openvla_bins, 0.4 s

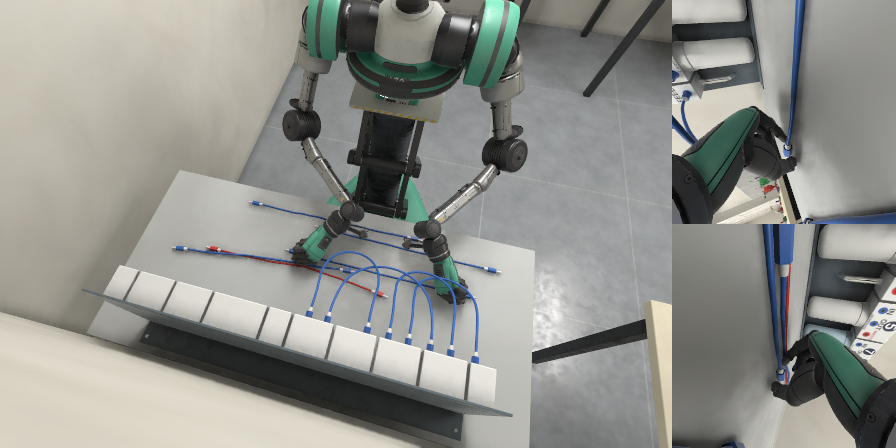R -118 85 1095, -77 10 64, -23 88 -42, 17, tips 15 24 124, 15 69 125, 6 44 74, -10 40 66, -21 39 59. L 361 199 1024, 79 46 41, 31 -87 40, 14, tips 15 -26 125, 15 -67 125, 6 -43 75, -10 -40 66, -21 -39 60. Base. Camera 1022, -2 -45 -89

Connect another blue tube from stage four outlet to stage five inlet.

128 128 128 128 128 128 4 129 134 127 129 121 127 128 128 125 128 128 124 129 129 125 128 128 128 128 128 128 39 128 128 128 128 128 128 128 128 128 128 128 128 128 128 128 128 128 128
